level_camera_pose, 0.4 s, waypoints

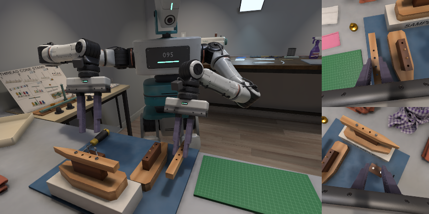R -246 267 492, -3 92 -39, -100 0 7, 38. L 42 337 441, -18 89 -41, -91 0 41, 21. Camera 422, -2 38 92, 100 6 0
R438567373497592461400500507038 L511584360482589459409500541021

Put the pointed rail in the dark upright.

L496573365482590459408500540000
